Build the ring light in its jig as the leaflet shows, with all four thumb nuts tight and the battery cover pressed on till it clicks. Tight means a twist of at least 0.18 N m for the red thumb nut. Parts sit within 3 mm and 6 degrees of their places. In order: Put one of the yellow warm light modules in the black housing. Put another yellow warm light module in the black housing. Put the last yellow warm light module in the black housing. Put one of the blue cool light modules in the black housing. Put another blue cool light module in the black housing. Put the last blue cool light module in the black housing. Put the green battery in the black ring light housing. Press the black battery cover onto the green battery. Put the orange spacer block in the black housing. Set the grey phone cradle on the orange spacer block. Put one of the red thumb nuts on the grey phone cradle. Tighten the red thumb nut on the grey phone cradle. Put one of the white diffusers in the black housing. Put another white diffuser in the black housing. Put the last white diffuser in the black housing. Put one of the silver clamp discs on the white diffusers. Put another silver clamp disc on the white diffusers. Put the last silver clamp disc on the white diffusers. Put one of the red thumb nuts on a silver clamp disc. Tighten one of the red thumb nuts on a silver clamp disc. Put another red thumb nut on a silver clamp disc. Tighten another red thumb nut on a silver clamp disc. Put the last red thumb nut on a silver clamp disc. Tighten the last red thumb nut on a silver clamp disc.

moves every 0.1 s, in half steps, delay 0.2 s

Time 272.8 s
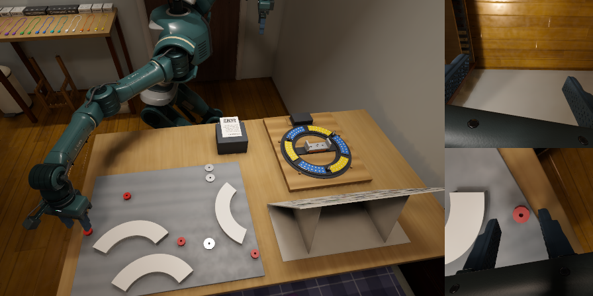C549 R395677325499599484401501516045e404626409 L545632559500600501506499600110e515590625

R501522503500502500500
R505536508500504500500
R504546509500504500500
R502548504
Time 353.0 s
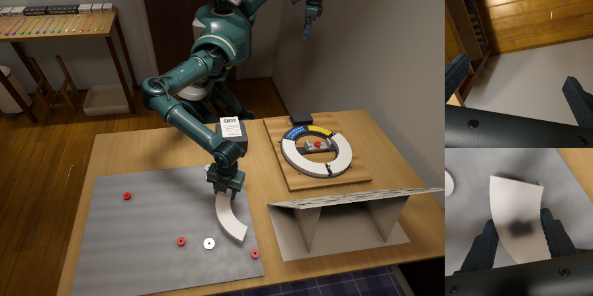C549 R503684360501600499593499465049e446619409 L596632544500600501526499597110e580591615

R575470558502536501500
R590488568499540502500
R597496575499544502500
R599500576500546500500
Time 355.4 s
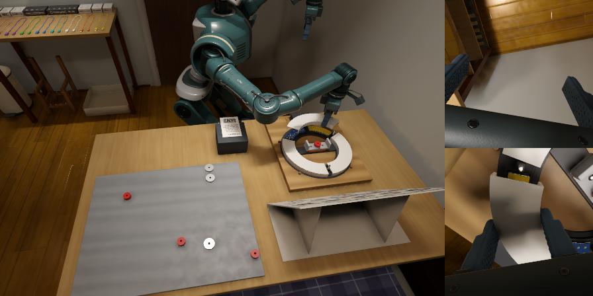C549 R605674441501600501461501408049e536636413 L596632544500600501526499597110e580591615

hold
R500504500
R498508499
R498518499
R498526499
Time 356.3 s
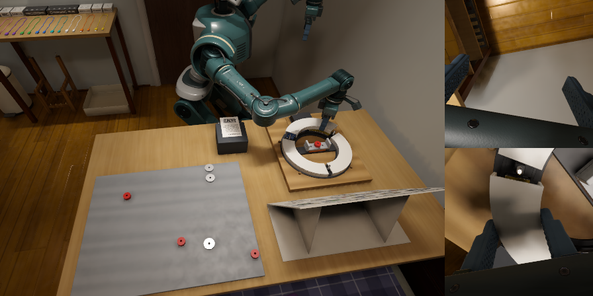C549 R604681441501600501461501408049e535639413 L596632544500600501526499597110e580591615

hold
hold
hold
R500502500
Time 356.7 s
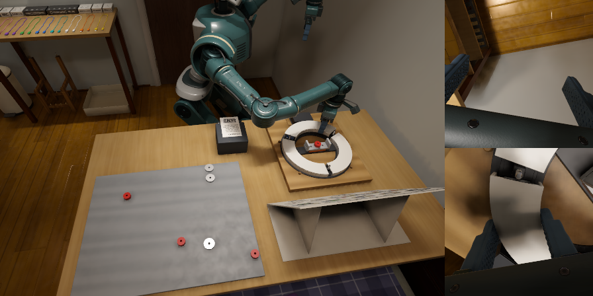C549 R605684441501600502461502408049e535640413 L596632544500600501526499597110e580591615

R500504500498500499500
R500508500499500497500
R500508500
R500508500
R500508500
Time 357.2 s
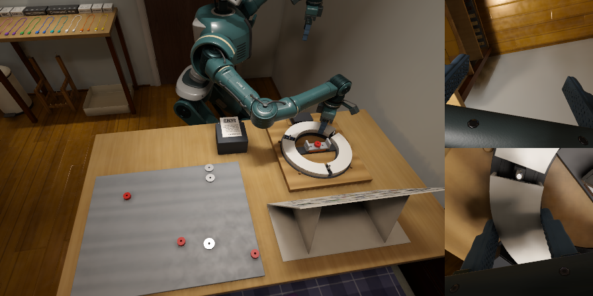C549 R605685441502600501461502408049e534641413 L596632544500600501526499597110e580591615

R499508502
R499508502
R500508500
R500504500500500500500
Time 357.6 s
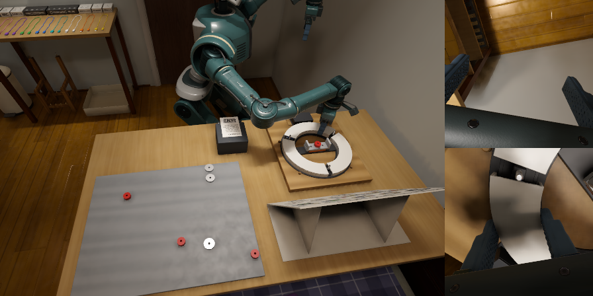C549 R605686441501600502461502408049e534641413 L596632544500600501526499597110e580591615

hold
R500502500499500502500
R500502500
hold
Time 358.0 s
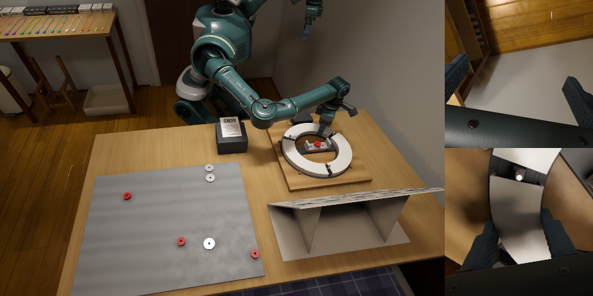C549 R604687441501600501461502408049e534642413 L596632544500600501526499597110e580591615

hold
R500502500500500500510
R500502500500500500509
hold
hold
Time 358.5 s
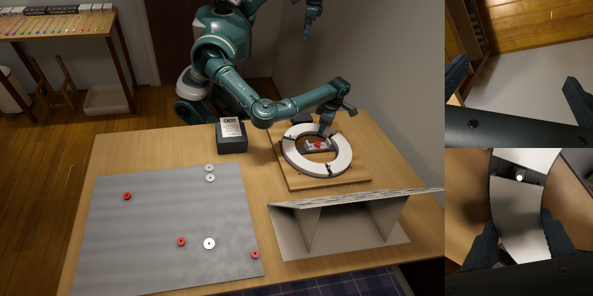C549 R604687441501600501461501408050e534642413 L596632544500600501526499597110e580591615

hold
hold
R501494498
R501486498
R500470500
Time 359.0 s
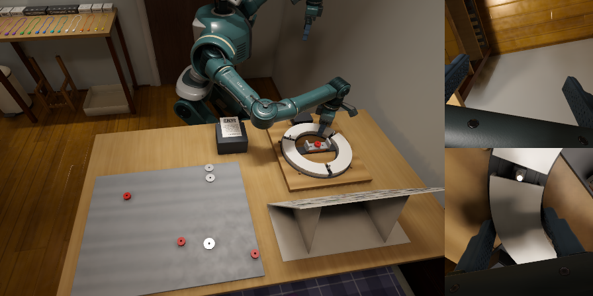C549 R604688441501600501461501408058e534642413 L596632544500600501526499597110e580591615

R500448500
R497442498
R487454494
R470474484500504500500
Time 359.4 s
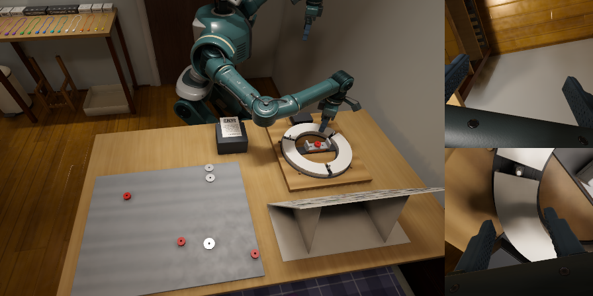C549 R605679441501600501461501408058e535639413 L596632544500600501526499597110e580591615

R445490471500508500500
R420498458500510500500e421496453
R404500450500512500500e400494449
R396500444500514500500e389494455
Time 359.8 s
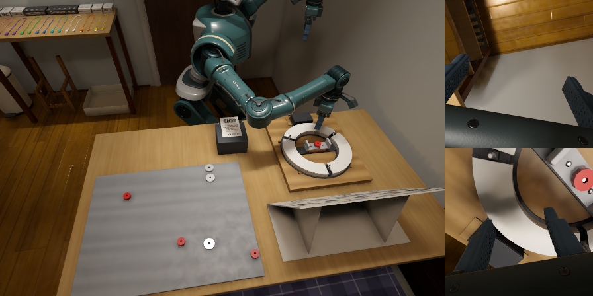C549 R595674436501600501457501410058e529637409 L596632544500600501526499597110e580592615

R392502442502514501500e386490464
R391502444501514503500e380480473
R389500443499514502500
R392498442500514500500
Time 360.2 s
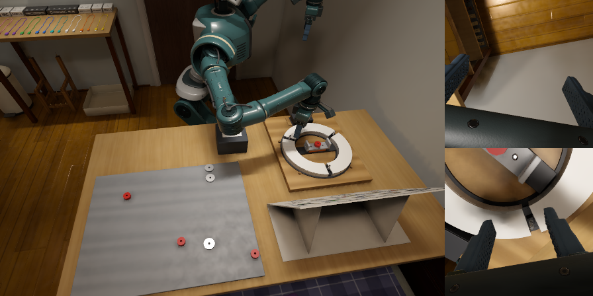C549 R572674423502600500448501415058e506635399 L596632544500600501526499597110e580592616

R392500442502514501500
R393500445501514503500
R389500443499514502500
R391500444500514500500
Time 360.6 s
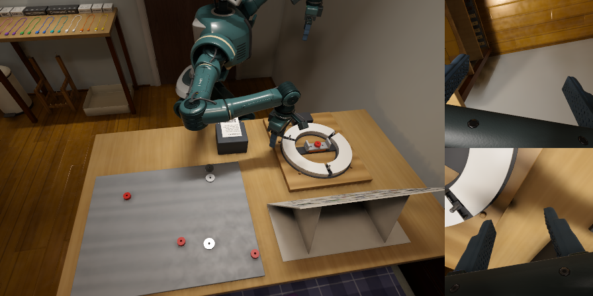C549 R548674410501600500439501421058e477628397 L596632544500600501526499597110e580592615

R393500445502514501500
R393500445502514501500
R394500443500514500500e419476558
R392500442500514500500e432484557
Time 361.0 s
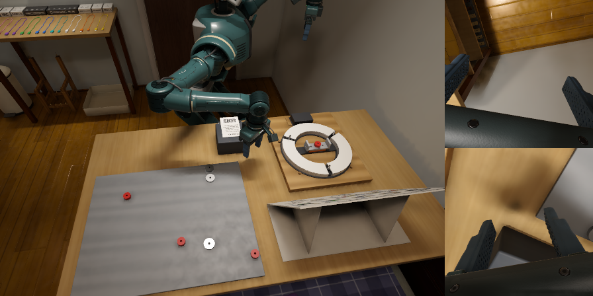C549 R524674397501600500431501428058e451619406 L596632544500600501526499597110e580592615

R396500444500512500500e440488555
R403508451499510502500e454490547
R419520459499508502500e470498533
R445524471e483500520
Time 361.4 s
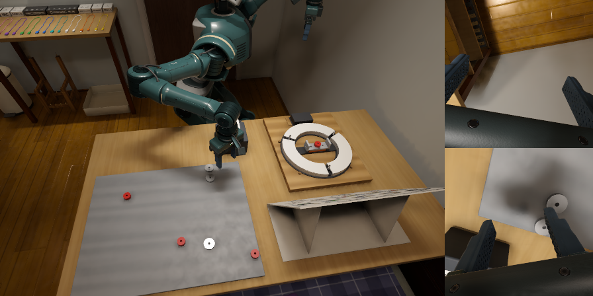C549 R501674385502600499424501435058e435615419 L596632544500600501526499597110e580591615

R468522483500502500500
R485514493
R497506498
hold
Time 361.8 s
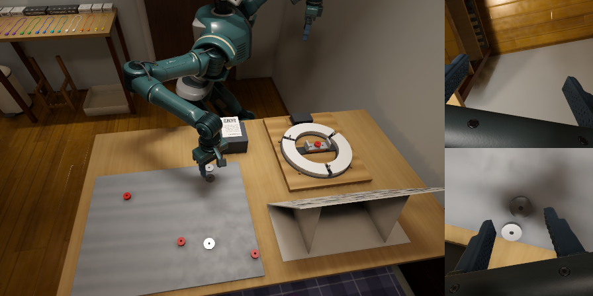C549 R490679379501600500422501437058e430614425 L596632544500600501526499597110e580592615

hold
R500506500499500502490
R499514502
R499528506
R497540508
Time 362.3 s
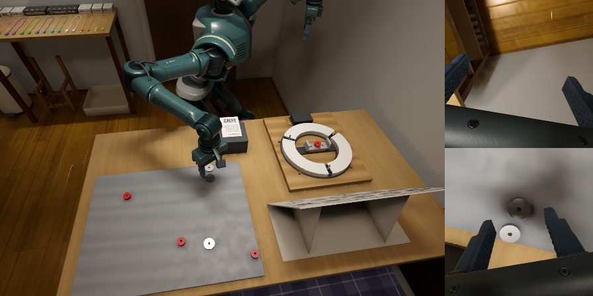C549 R490680379501600499422500437057e430614425 L596632544500600501526499597110e580592615

R497546505
R498546503
R499532502
R500518500
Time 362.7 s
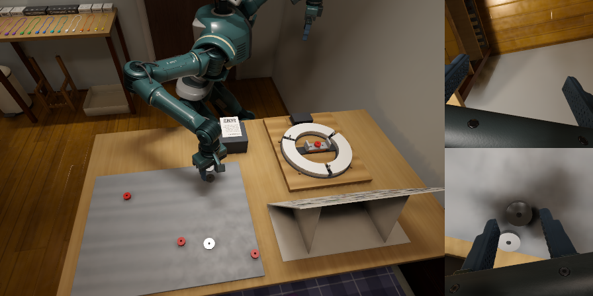C549 R490688380500600499422500437048e430615424 L596632544500600501526499597110e580592615

R501508498
hold
R500500500502500501500
hold
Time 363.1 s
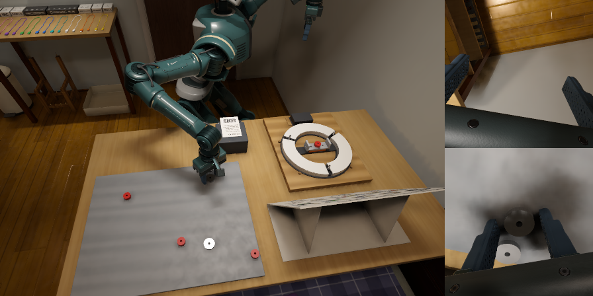C549 R490693380501600499422500437048e431615423 L596632544500600501526499597110e580592615

hold
R500500500500500500460
R500500500500500500460
R500500500500500500460
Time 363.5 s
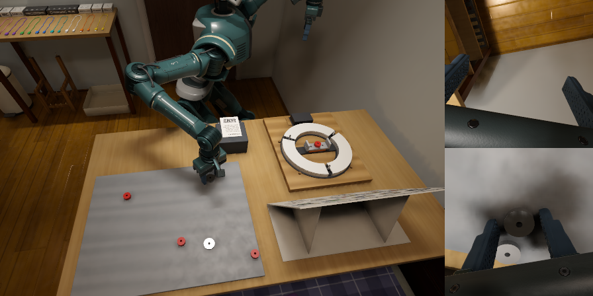C549 R490693380500600500422500437048e431615423 L596632544500600501526499597110e580592615

R500500500500500500465
hold
hold
hold
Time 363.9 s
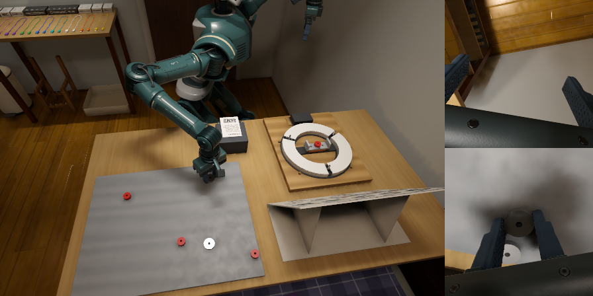C549 R490693380500600500422500437033e431615423 L596632544500600501526499597110e580592615

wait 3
R500498500
R500492500e496508502
R500480500
R502458501
R508436503
R525428501
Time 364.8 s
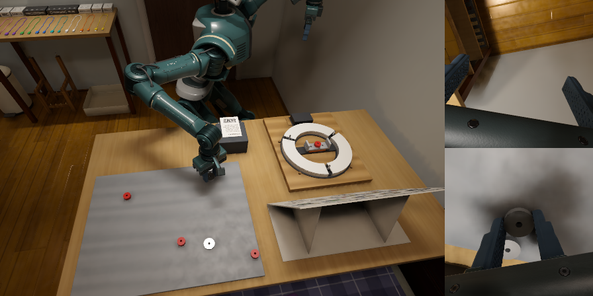C549 R490689380500600500422500437033e431616423 L596632544500600501526499597110e580591615

R548434502
R578456504e539508456
R602478507e559518440
R616492506e574522433
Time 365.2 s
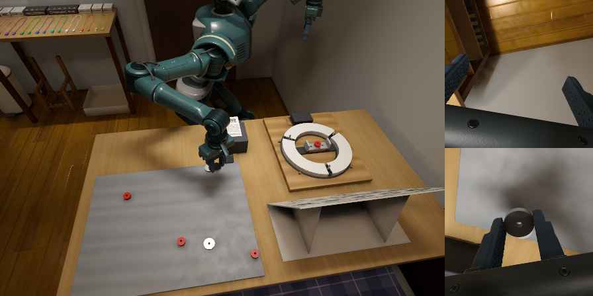C549 R498675381500600499422500437033e433613422 L596632544500600501526499597110e580591615

R619500506e585526435
R623500506e595534439
R622500508
R621500507499500497500
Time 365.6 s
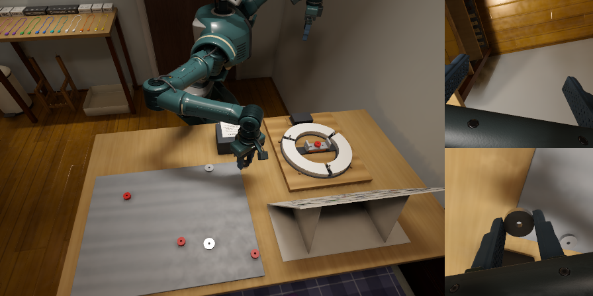C549 R523673383500600500422500437033e449618408 L596632544500600501526499597110e580592615

R621500507
R621500507
R622500508
R622500508
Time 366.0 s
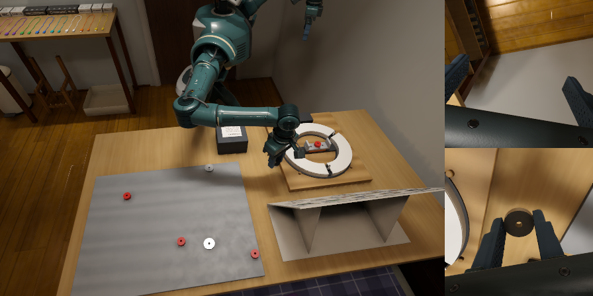C549 R550673385501600501422502437033e473627398 L596632544500600501526499597110e580591615

R622500508e624516509
R621500507
R614498505
R600500506
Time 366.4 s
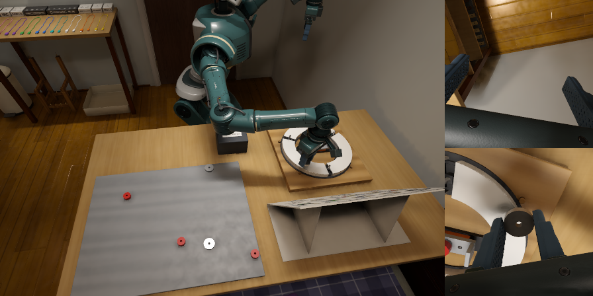C549 R577673387501600502422502438033e500633397 L596632544500600501526499597110e580591615

R578504504
R547510501497500498500
R523514498
R508508498
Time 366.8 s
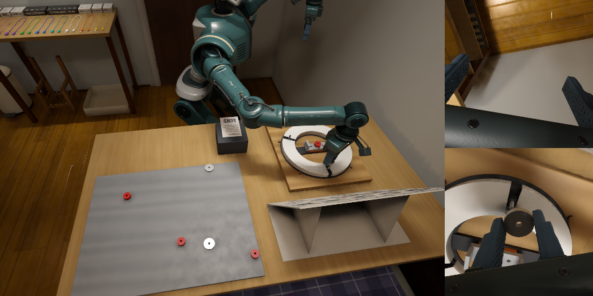C549 R597674389501600502422502437033e523633405 L596632544500600501526499597110e580591615

hold
hold
hold
hold
R498502499
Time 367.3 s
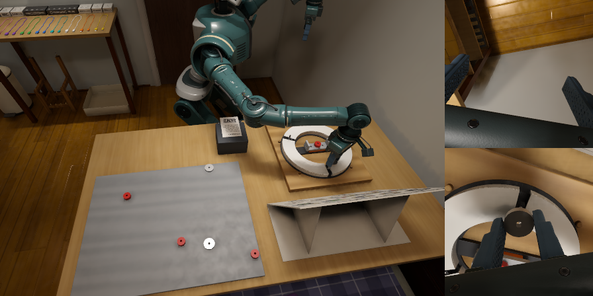C549 R599676388501600500422501437033e526633406 L596632544500600501526499597110e580592615

R498506499
R498508499
R498510499
R499510497
R499510497
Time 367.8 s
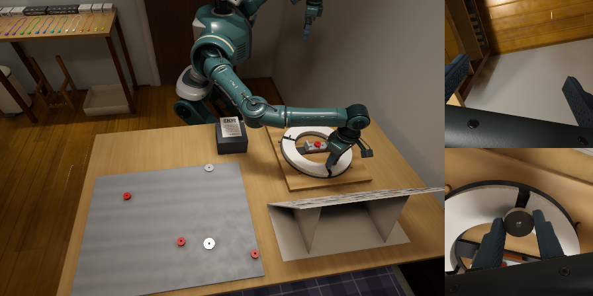C549 R598677388501600500422501437033e526634406 L596632544500600501526499597110e580592615

R500510500
R500510500
R500510500502500501500
R500510500
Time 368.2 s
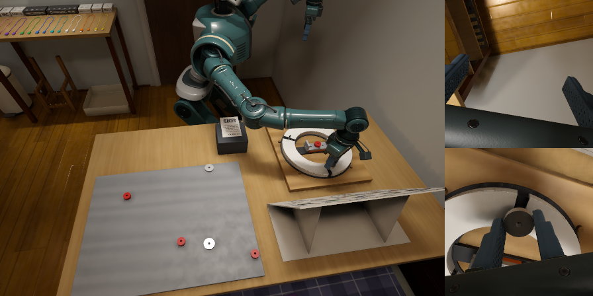C549 R598679388501600501422501437033e525635406 L596632544500600501526499597110e580592615

R500510500
R500510500
R500510500
R500510500
